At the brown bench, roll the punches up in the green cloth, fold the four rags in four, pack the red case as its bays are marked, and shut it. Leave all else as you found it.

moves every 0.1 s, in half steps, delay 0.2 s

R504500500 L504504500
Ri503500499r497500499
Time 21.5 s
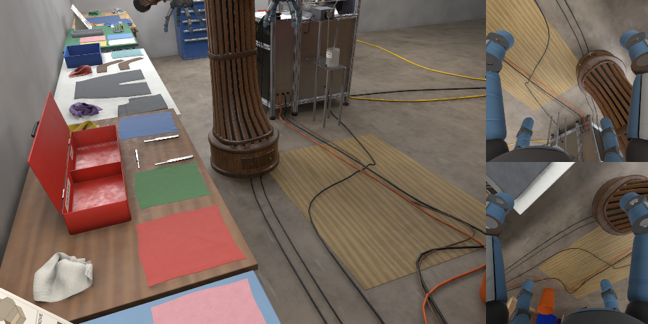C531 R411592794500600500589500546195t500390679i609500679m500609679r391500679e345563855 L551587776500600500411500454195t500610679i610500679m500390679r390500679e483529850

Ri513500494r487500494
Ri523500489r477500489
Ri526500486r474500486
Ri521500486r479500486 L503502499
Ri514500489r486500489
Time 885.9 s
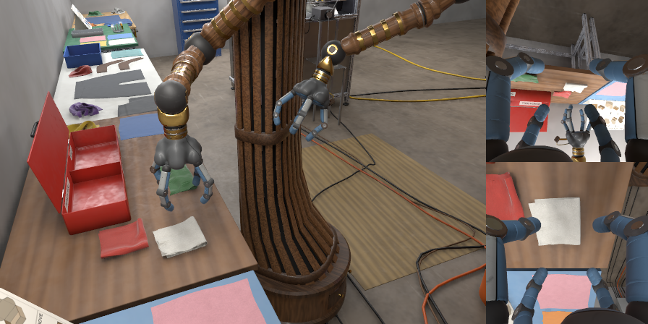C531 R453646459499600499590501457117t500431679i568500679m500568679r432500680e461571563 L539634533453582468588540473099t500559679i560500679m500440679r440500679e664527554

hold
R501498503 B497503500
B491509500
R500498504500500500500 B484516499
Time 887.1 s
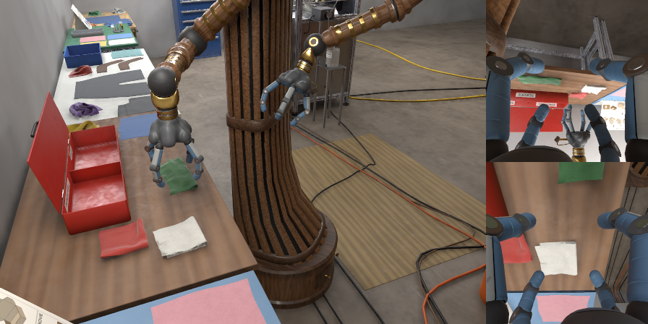C531 R441646493500600500590500457129t500425679i574500679m500574679r425500679e451571594 L528634567452582469587540473099t500559679i560500679m500440679r440500679e654527584

B452549497
B452549497
B453547498
B456545498
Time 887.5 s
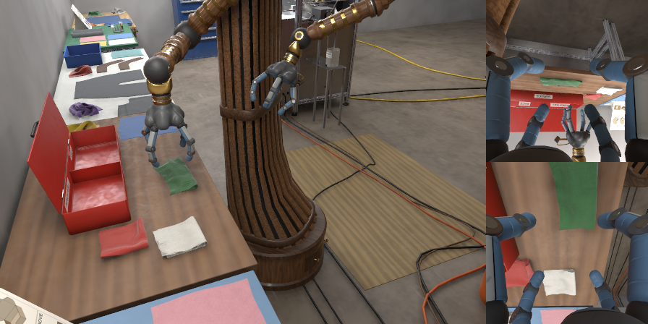C531 R431646523500600500590500456129t500425679i574500679m500574679r425500679e442571623 L518634596452582469587540472099t500559679i560500679m500440679r440500679e645527611

B459542498
B463538498
B468533498
B473527498
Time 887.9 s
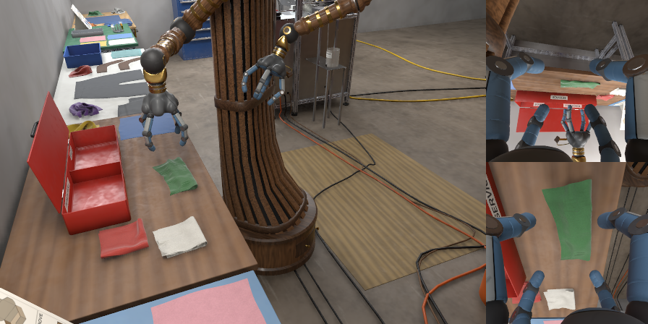C531 R422646549500600500590500456129t500425679i574500679m500574679r425500679e433571650 L510634622452582469587540471099t500559679i560500679m500440679r440500679e636527637

B479521499
B485515500
B492509500
B496504499
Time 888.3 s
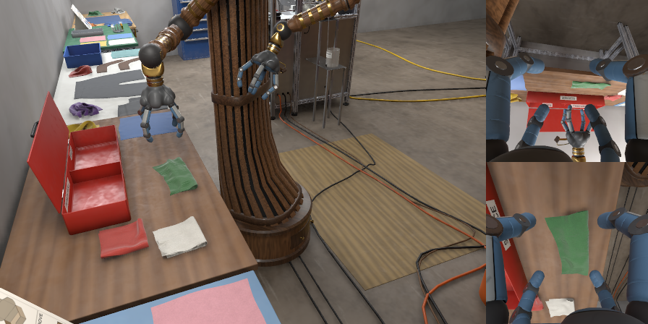C531 R417646565500600500589500455129t500425679i574500679m500574679r425500679e428571667 L505634637452582469587540471099t500559679i560500679m500440679r440500679e631527653

B494506498
B487513497
B478521496
B471528494
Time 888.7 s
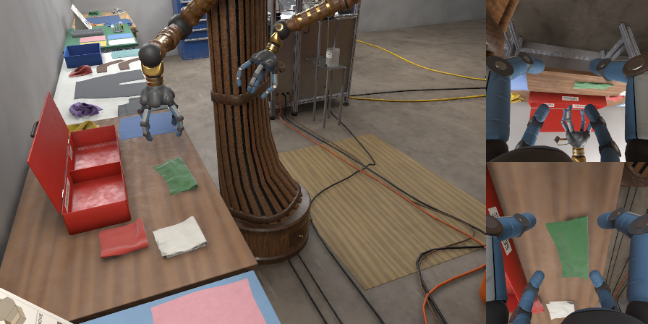C531 R416646568500600500589501455129t500425679i574500679m500574679r425500679e427571671 L504634639452582470587540471099t500559679i560500679m500440679r440500679e630527657

B464535492
B460540491
B456543490
B454545490
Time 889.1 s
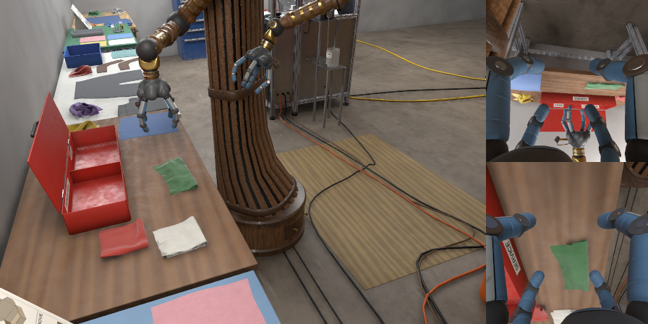C531 R408646589499600500588500453129t500425679i574500679m500574679r425500679e422570690 L497634659451582471586540469099t500560679i560500679m500440679r440500679e625527671

B453546489
B454546489
B455544489
B458542491
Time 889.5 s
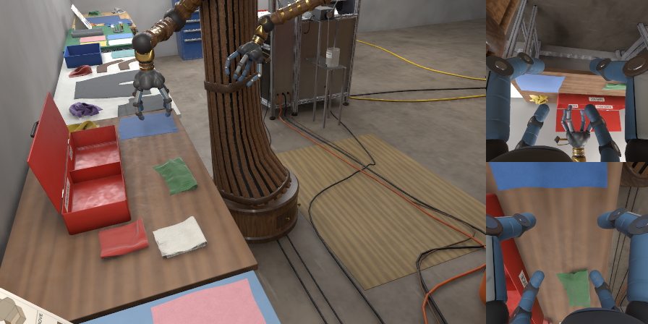C531 R396646620500600500587500450129t500425679i574500679m500574679r425500679e413571719 L488634687450582472585540466099t500560679i560500679m500440679r440500679e616527694

B462538492
B467532492
B474525494
B481518496
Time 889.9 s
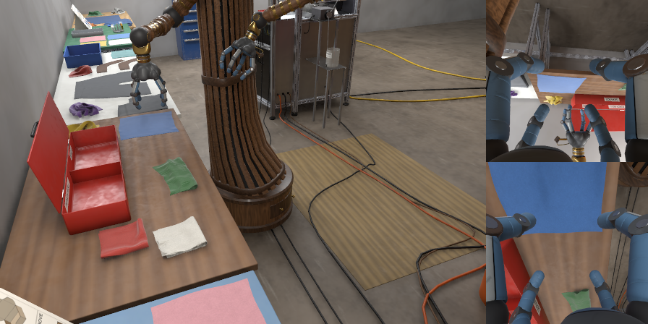C531 R386646648500600500585500448129t500425679i574500679m500574679r425500679e407571747 L480634712450582473584540464099t500560679i560500679m500440679r440500679e608527717

B489511497
hold
hold
R499528502500498500500t500499500i502500500m500502500r499500500 B500500500
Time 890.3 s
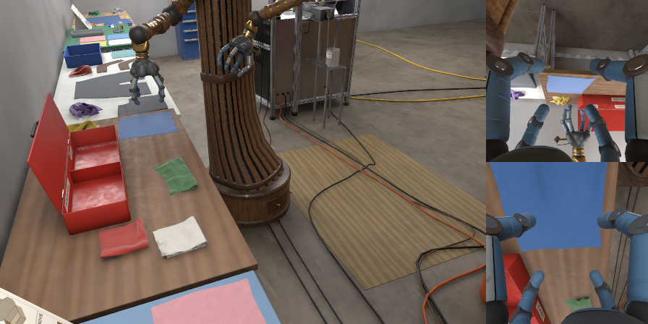C531 R383646659500600500585500447129t500425679i574500679m500574679r425500679e403571760 L477634722449582474584540463099t500560679i560500679m500440679r440500679e604527727

R493556508500496500500t500497500i503500500m500503500r498500500
R489566513500496500500t500495500i505500500m500505500r495500500
R489566513500494500500t500498500i503500500m500503500r498500500
R489566511499494502500t500495500i505500500m500505500r495500500
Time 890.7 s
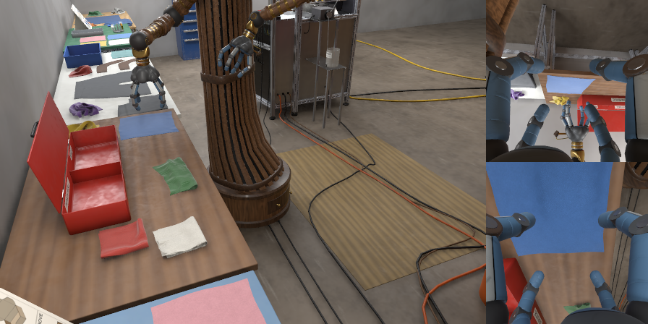C531 R382654659500600500586500449133t500423679i576500679m500576679r424500679e404572760 L478634721449582474584540463099t500560679i560500679m500440679r440500679e604527727

R490566509499496502500t500498500i503500500m500503500r497500500
R491566507500496500500t500494500i506500500m500506500r494500500
R493564506500494500500
R496546505
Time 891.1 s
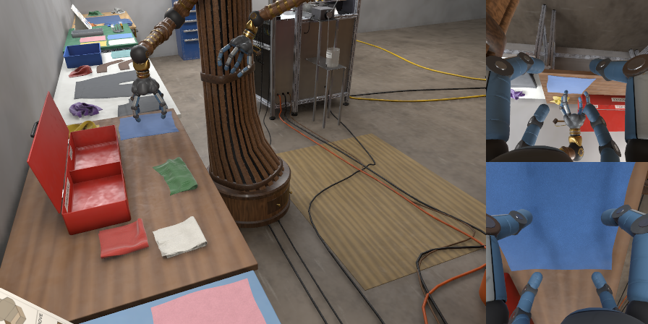C531 R379669661500600501588500452142t500419679i581500679m500581679r419500679e406574759 L478634722449582474584540463099t500560679i560500679m500440679r440500679e604527727

R499526504
R500516504
R500516504
R501512503
